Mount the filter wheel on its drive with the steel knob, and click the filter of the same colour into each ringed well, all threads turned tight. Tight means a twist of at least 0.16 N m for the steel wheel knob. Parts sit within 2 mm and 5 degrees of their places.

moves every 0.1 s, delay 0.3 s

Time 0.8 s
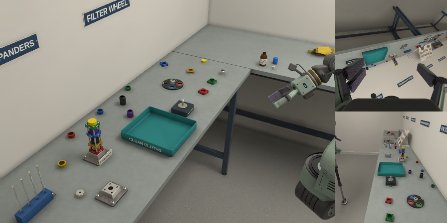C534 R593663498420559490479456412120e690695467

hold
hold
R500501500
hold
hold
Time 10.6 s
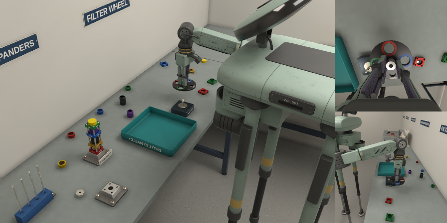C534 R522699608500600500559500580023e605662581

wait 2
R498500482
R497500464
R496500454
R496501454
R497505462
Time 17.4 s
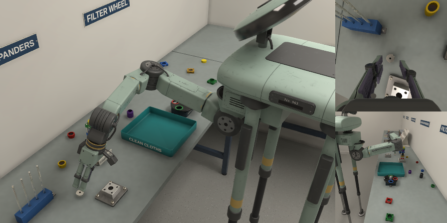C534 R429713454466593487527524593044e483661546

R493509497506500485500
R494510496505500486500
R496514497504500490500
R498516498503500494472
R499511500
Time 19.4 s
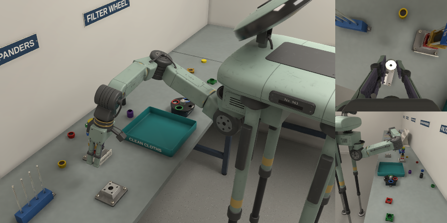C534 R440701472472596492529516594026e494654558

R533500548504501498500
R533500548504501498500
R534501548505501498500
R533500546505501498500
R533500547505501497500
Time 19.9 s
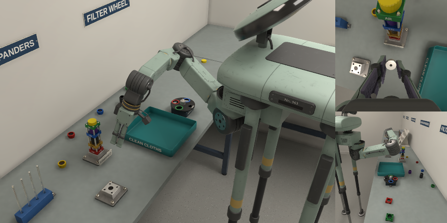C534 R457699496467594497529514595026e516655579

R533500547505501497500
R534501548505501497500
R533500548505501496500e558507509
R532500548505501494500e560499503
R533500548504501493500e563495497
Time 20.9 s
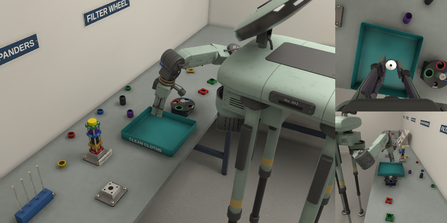C534 R493699546478597512532495595026e576662592

R531500547494500491500e532504487
R530502546492500491500e525501488
R524509538494500493500e521495488
R519513529496500496500e515499491
R510510515
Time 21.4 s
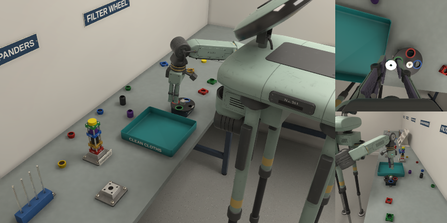C534 R510699571493600507531495595026e600662584

hold
R500500500500500499500
hold
hold
hold
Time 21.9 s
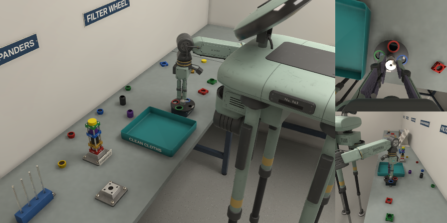C534 R519703583499600500531500595026e607662580

hold
R500505500
R500509500
R500510500
R500508500500504500500
R500505500500523500500
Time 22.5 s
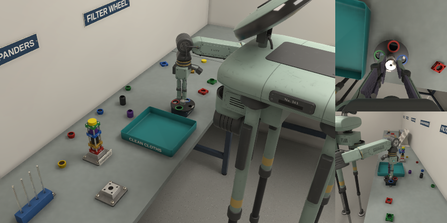C534 R519704583500600500531500595026e607662580

R500501500501543500500
R500501500501552500500e504477490
R500501500500554500500
R500501500500555500500
R500501500501554500500e501488494
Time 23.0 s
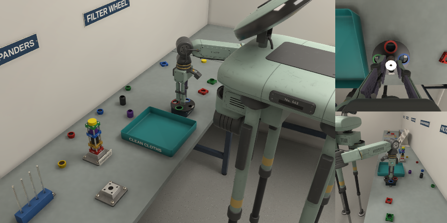C534 R519707583500600500560500580026e608660579

R500501500501556500500e501490495
R500501500500554500500e500498499
R500501500500555500500e501500500
R500501500500555500500e500504502
R500501500500555500500e500499500
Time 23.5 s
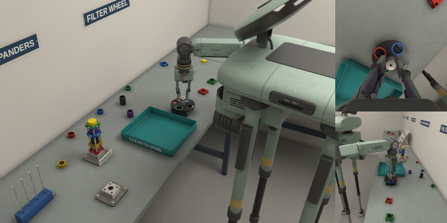C534 R519707583500600500600500493026e609651575

R499501500500555500500e500500500
R499501500500555500500e500503501
R499501500500555500500e500502501
R499501500501556500500e500500501
R499501500501556500500e500497499
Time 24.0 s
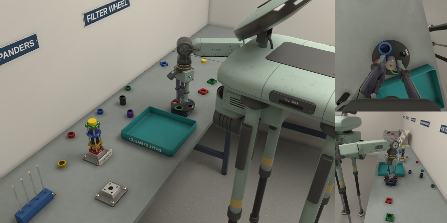C534 R519707583500600500548500412026e609651575

R499501500500555500500e500504502
R499501500500556500500e500498499
R499501500500555500500e500501501
R499501500501554500500e500501501
R499501500500555500500e499503502
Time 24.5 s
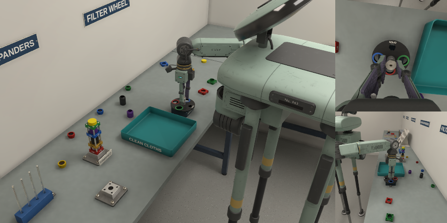C534 R519707583500600500451500413026e609652575

R499501500500556500500e500498499
R499501500500555500500e499499500
R499501501500556500500e500503502
R499501501500554500500e499501501
R499501501501555500500e500500500
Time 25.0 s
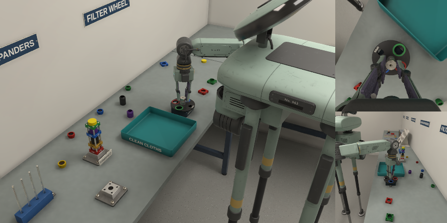C534 R519707583500600500400500495026e609651575

R499501501501555500500e500498499
R499501501500552500500
R499501501500532500500
R499501500500512500500
hold
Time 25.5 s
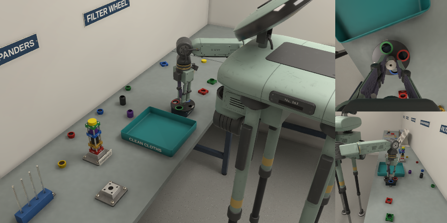C534 R519707583500600500443500582026e608651575

hold
R499501500500493500510
R499501500500484500507
R500500500500467500500
R501500500500452500500e501525511
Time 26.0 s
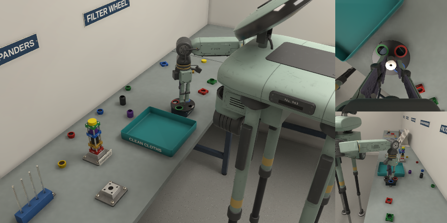C534 R519707583500600500470500595026e608648573

R500500500500445500500
R499500501500445500500
R500500500500444500500
R500500500500444500500e500509503
R500500500500443500500e500503501
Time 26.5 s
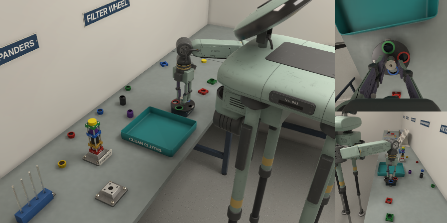C534 R519708583500600500418500557033e608657577

R500500500500445500500e500497499
R500500500500445500500e500500500
R501500500500444500500e500499499
R500500500500444500500e500501500
R500500500500444500500e500498499
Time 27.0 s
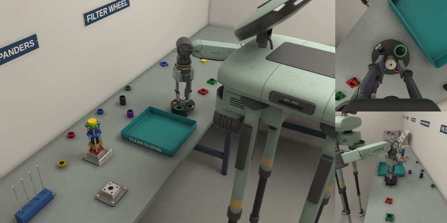C534 R519708583500600500409500459033e608662579

R500500500500444500500e498502501
R500500500500443499500e500498500
R500500500500444500500e500500500
R500500500500443500500e501498499
R500500500500445500500e500503501
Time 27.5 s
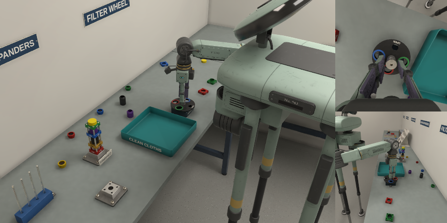C534 R519708583500600500488500401033e608662579

R500500500500445499500e500499500
R500500500500444500500e500501500
R501500500500444500500e500499499
R501500500500444500500e500501500
R500500500500444499500e500498500
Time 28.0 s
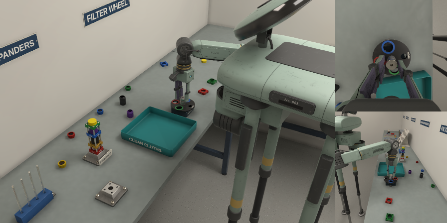C534 R519708583500600500579500439033e608662579

R500500500500444500500e499500500
R500500500500443500500e500498499
R500500500500444500500
R500499500500447499500
R500500500500467500500e498511504
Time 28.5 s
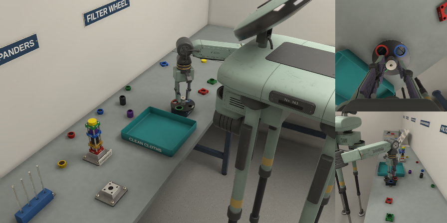C534 R519707583500600500593500536033e608662579

R500500500500488500500
hold
hold
R500500501500508500488
R500500500500517500500
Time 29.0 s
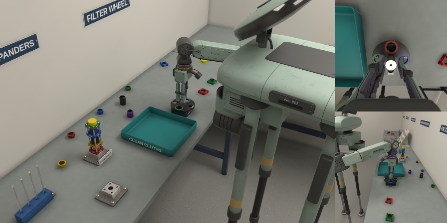C534 R519707583500600500547500588033e607666581

R501500500500533500500
R500500500500547500500
R500500500500554500500
R500500500500557500500e503472488
R500500500500558500500
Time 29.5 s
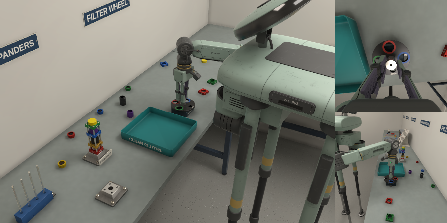C534 R519707583500600500568500573027e608663580

R500500500500557500500e501488494
R500500500500557500500e500494497
R500500499500556500500e500499500
R499500499501557500500e500499500
R499500500500558500500e500502501
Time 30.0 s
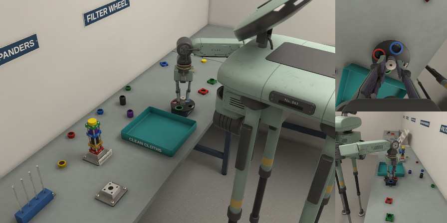C534 R519707583500600500598500480026e609652575

R499500500500558500500e501502501
R499500500500556500500e500499500
R499500500501557500500e500504502
R499500500501556500500e499499500
R499500500500558500500e500499500
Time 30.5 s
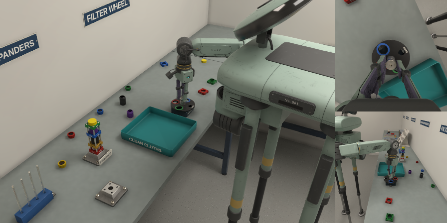C534 R519707583500600500532500405026e609652575

R499500501500557501500e501498499
R499500501501557500500e500502501
R499500501501557500500e500498499
R500500501500556500500e500499499
R500500501500557500500e501502501
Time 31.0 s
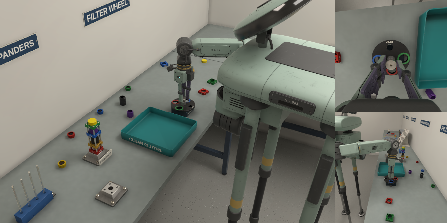C534 R519707583500600500435500424026e609651575

R500500501501557500500e500500500
R500500501501558500500e500502501
R500500501501556500500e499497499
R500500501500557500500e500499500
R500500501500556500500e501494497
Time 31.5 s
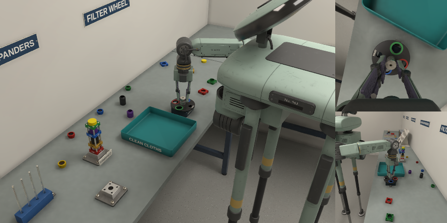C534 R519708583500600500402500519026e609651575

R500500500500554500500
R500500500501534500500
R500500500501513500500
R500500500500502500500
hold
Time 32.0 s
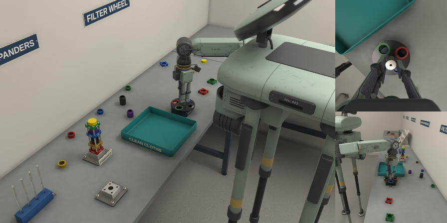C534 R519708583500600499464501593026e609648573

R500500500500499500510
R500500500500493500507
R500500500500485500500
R500500500500468500500e500518509
R500500500500452500500
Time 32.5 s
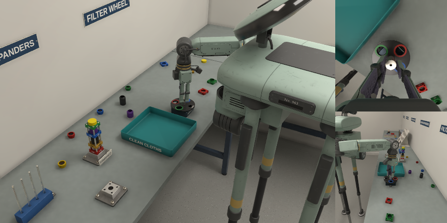C534 R519708583500600500475500597027e609646572

R500501500500445500500
R500500500500443500500
R500500500500444500500
R500500501500444500500e497512505
R500500500500443499500e498508504
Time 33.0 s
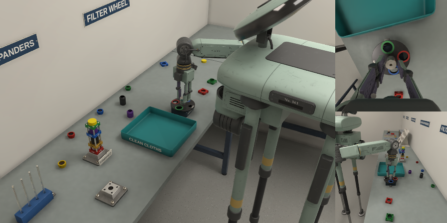C534 R519708583500600500421500561033e609656577

R500500499500443499500e500498500
R500500500500444500500e500500500
R501500500500444500500e501497498
R500500500500443500500e500503501
R500500500500444500500e501498499
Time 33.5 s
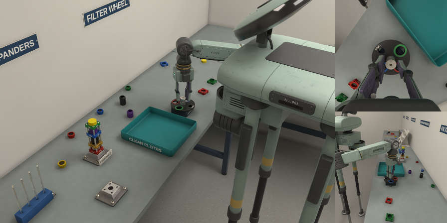C534 R519708583500600500407500463033e608662579

R500500500500444500500e500503501
R500500500500443500500e501498499
R499500500499443500500e499502501
R500500500500444500500e500498499
R500501500500443500500e500503501
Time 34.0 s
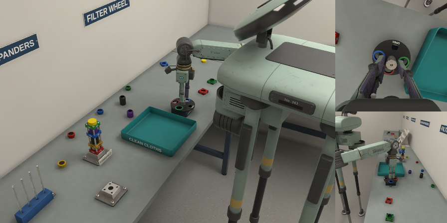C534 R519707583500600500484500401033e608662579

R501500500500443500500e500498499
R500500500500443500500e499503501
R500500500500443500500e500497499
R500500500500443500500e498502501
R500500500500444500500e500497499
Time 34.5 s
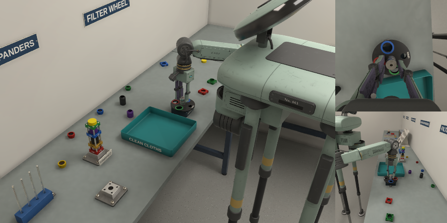C534 R519708583500600500577500436033e608662579

R500500500500443500500e499503501
R500500500500448499500e500495499
R500500500500467500500e501492497
R500500500500487500500
hold
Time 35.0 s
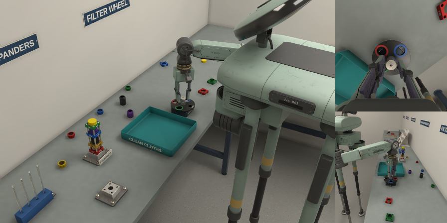C534 R519708583500600500594500535033e608662579

R500500500500500500500
R500500500500501500488
R500500500500507500500
R500500500500516500500
R500500500500532500500
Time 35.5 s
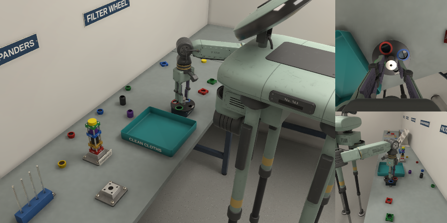C534 R519708583500600500580500561033e608660579

R500500500500547500500
R500500500500555500500e502474488
R500500500500557500500e501485493
R500500500501557500500e500495497
R500500500500557500500e501501500
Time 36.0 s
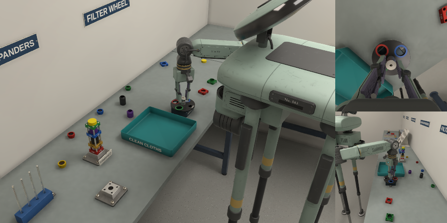C534 R519708583500600500598500521026e609655577

R500500500500558500500e500504502
R499500500500558500500e500501501
R499500500500558500500e499503502
R499500500501556500500e500497499
R499500500501556500500e500499500
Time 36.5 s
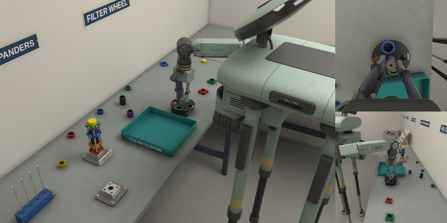C534 R519708583500600500568500426026e609652575

R499500500500557500500e500499500
R499500500500557500500e500502501
R499500500501556500500e500497499
R499500500501556500500e500497499
R499500500501557500500e500501501
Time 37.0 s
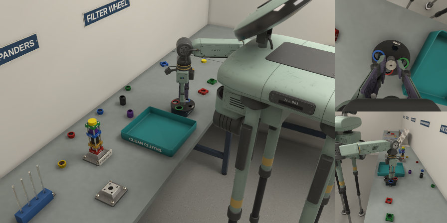C534 R519708583500600500469500405026e609652575

R499500501500557500500e499501501
R499499501500556500500e500503502
R500500501501557500500e501497498
R500500501501557500500e501499499
R500499501501557500500e500498499
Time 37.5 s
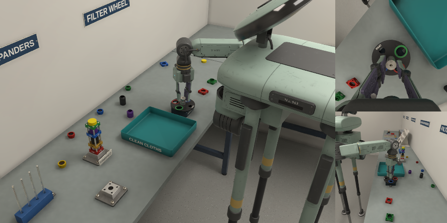C534 R519708583500600500403500478026e608651575

R500499501500557500500e500501501
R500499500500557500500
R500499501501552500500e501488494
R500499500501535500500
Re500501500
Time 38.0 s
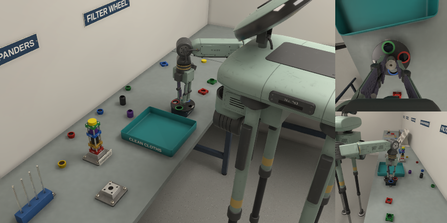C534 R519708583500600500432501574026e609652575

R500499501500502500500
hold
R500499501500499500510
R500499500500493500507
R500499500500485500500
